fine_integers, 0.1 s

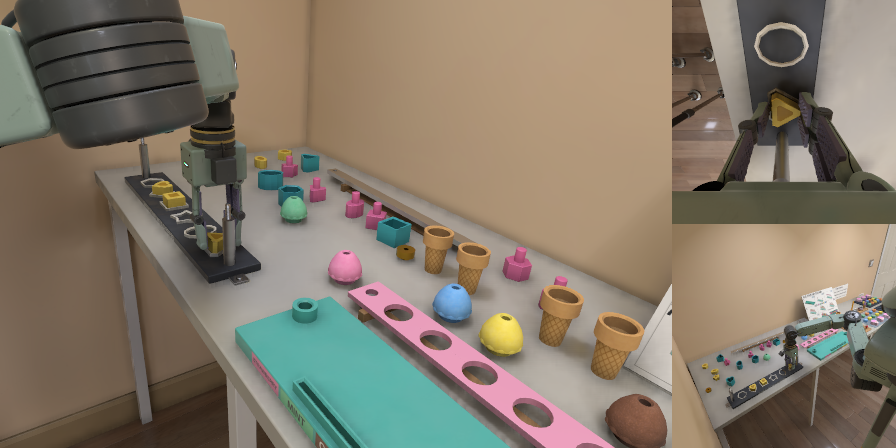R 666 14 41, 0 0 -100, 99 -13 0, 37. Base. Camera 332 -597 370, 64 65 -41, 73 -68 6
66646,1398,4089,-23649,-20647,11,3721,0,0,0

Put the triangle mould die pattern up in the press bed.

66684,1364,4072,-23657,-20649,14,4388,1,-1,-1
